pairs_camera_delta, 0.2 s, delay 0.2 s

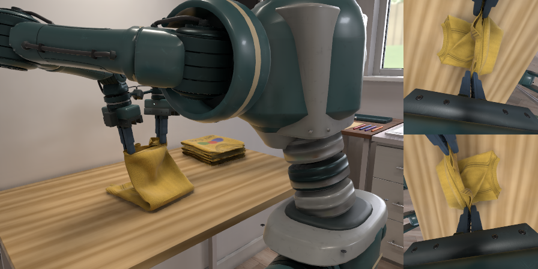R -123 14 966, -2 100 9, -76 -8 64, 4. L -198 39 866, 14 94 30, 76 10 -65, 4. Base. Camera 1186, -2 -97 -23

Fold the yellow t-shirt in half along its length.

R: position x=-26 y=+23 z=+27 rotation rx=-0.7 ry=+0.7 rz=-0.8 grip=+1 | L: position x=-26 y=+23 z=+27 rotation rx=-1.3 ry=+0.3 rz=-1.0 grip=+1 | base forward=+0 left=+0 turn_left=+0.0
